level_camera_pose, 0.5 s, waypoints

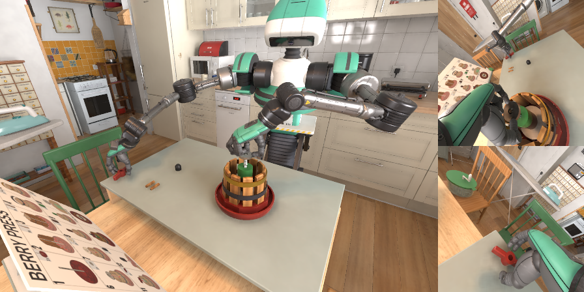R -412 465 705, 0 100 0, -97 0 25, 52, tips 15 13 125, 24 80 126, 6 80 126, -10 40 66, -21 40 59. L 73 320 547, 1 100 4, 98 0 -18, 21, tips 17 -22 106, 17 -71 108, 6 -45 65, -10 -42 58, -22 -41 52. Base. Camera 595, -1 45 89, 100 3 0
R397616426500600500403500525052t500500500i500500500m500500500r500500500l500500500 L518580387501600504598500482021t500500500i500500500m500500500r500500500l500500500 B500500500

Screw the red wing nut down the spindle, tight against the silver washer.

R397616426500600500403500525022t500514500i500483500m500483500r500500499l500500499 L518585387506595530598500482006t500498499i500505498l500501500
